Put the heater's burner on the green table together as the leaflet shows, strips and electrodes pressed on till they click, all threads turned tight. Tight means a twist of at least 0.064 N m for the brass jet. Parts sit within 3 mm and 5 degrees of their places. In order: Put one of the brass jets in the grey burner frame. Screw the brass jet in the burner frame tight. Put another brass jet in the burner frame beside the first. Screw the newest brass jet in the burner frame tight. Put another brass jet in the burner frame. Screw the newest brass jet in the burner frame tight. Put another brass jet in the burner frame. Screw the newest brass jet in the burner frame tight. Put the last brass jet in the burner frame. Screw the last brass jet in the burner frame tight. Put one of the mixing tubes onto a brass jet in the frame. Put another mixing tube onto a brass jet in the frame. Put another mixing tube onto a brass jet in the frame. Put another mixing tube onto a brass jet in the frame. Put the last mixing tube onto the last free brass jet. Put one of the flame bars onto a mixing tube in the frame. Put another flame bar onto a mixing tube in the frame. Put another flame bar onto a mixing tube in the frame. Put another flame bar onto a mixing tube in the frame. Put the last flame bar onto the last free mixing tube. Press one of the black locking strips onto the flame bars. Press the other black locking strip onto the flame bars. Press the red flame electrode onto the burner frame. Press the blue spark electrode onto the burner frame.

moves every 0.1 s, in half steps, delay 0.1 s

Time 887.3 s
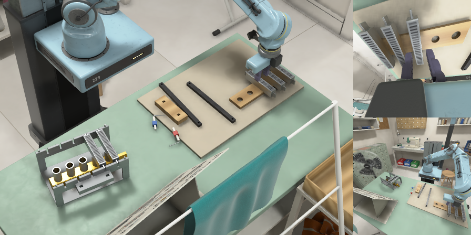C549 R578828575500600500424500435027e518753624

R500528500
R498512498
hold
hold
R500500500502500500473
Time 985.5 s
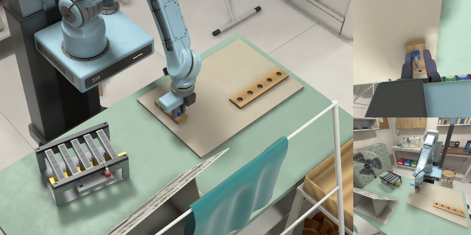C549 R512835542500600500424500435022e480727591

hold
hold
R500500500500500500478
hold
hold
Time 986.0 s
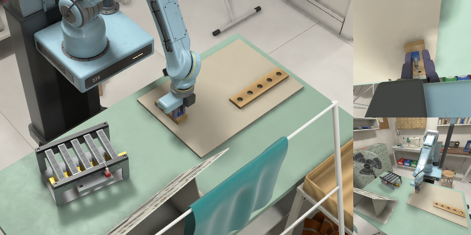C549 R512835542500600500424500435015e480727591

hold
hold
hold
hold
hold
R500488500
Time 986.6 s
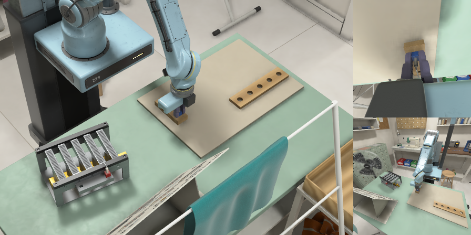C549 R512835542500600500424500435013e480727591

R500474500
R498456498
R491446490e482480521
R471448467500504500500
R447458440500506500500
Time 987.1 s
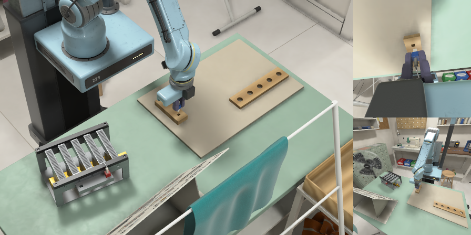C549 R510825540500600500424500435013e477724594

R432466422500506500500
R428472419500506500500
R427474415500508500500
R427474415500508500500
R429474417500506500500
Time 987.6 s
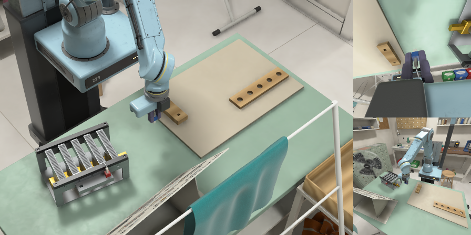C549 R491816519500600500420500440013e469724586

R427474415500506500500
R427474417498508500500
R425472414498508500500
R427474417500506500500
R427476415500506500500
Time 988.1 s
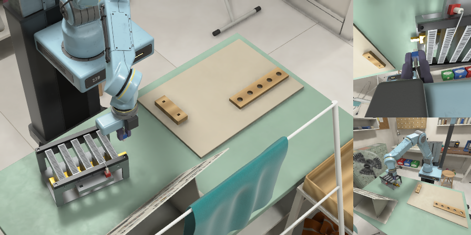C549 R471808496500600499416500446013e461729573

R427474417498508500500
R427476417498508500500
R429496417500506500500
R436522424500506500500
R454548446
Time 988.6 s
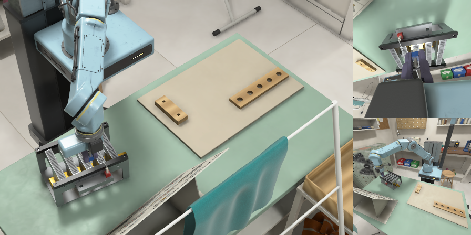C549 R451804473500600500413499451013e451742556

R475564469
R492554488498502500500
R498534498
R498514500
R500504500
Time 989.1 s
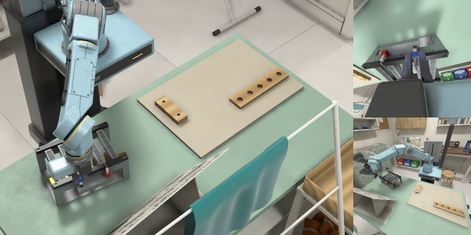C549 R446816467500600499412499453013e447751548

hold
hold
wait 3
R500506500
R500514500502500500500
R500516500
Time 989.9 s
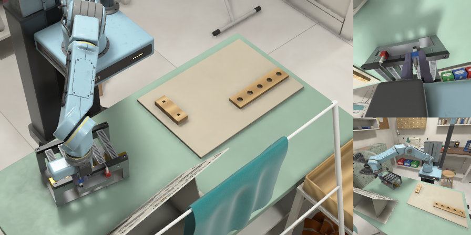C549 R446817467500600499412499453013e447752548

R500514500
R500512502
R500512500
R500514498
R500508500
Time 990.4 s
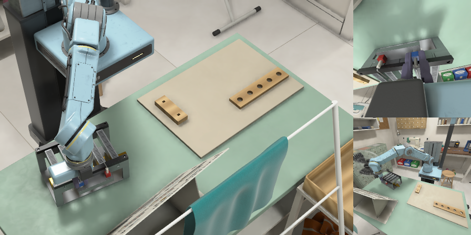C549 R446821467500600500412500453013e448753547

hold
hold
hold
R500506500
R500514500
R500518500
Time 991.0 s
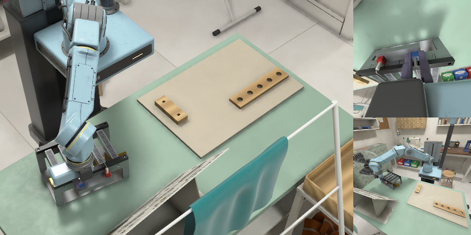C549 R446822467500600499412499453013e448753547

R500520500
R500522500
hold
R500514500
R500508500
R500502500
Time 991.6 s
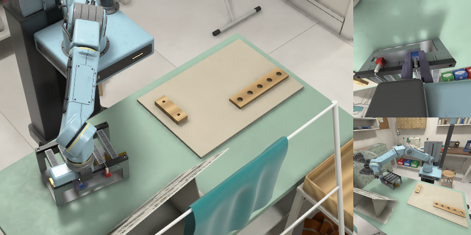C549 R446823468499600499412499453013e448753547

R500496500
hold
hold
hold
R500500500
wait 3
R500500500500500500510
R500500500500500500509
hold
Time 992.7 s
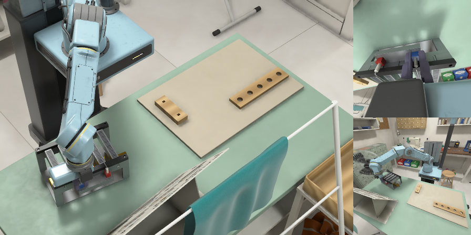C549 R446823468500600500412499453015e448753547

hold
R500496500
R502484500
R502466500
R502448500
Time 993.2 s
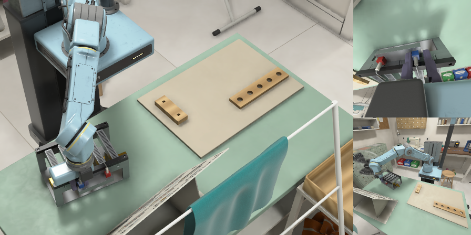C549 R446821468500600500412499453022e448753547

R499432506500500498528
R497418520
R494416534
R494434548
R494456550
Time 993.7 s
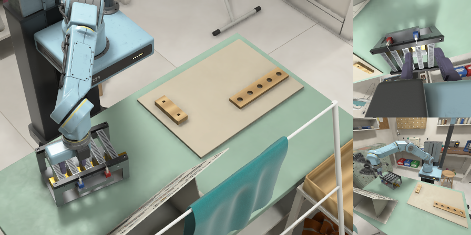C549 R445802472500600499412500453049e446744553

R496472538
R497484520
hold
R500498502
hold
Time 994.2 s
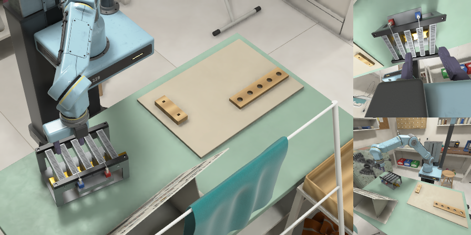C549 R444795480501600499412500453050e446735561

hold
hold
hold
hold
hold
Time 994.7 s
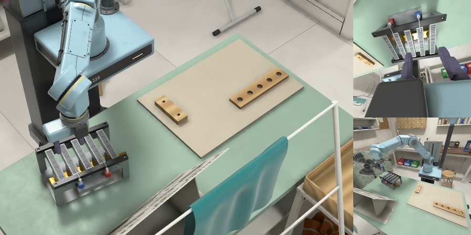C549 R444795480500600500412500453050e446735561

hold
hold
hold
hold
hold
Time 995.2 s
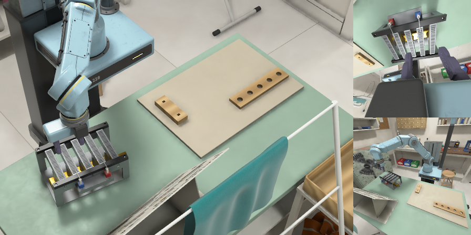C549 R444795480500600500412500453050e446735561

done
